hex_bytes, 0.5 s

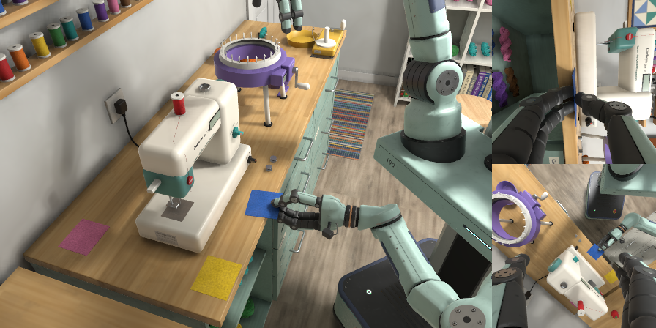R 52 345 964, 0 100 0, 42 0 -91, 152, tips 0 -92 177, 15 90 178, -15 90 178. L 60 805 749, -96 6 27, -5 -100 2, 0, tips 0 12 177, 15 -8 179, -15 -8 179. Camera 807, -3 65 76, 100 4 0

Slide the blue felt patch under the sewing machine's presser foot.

800800800800800800000800800800800800800800800800A34B058B982E889805FF480074479C80089C7B580088D7B9
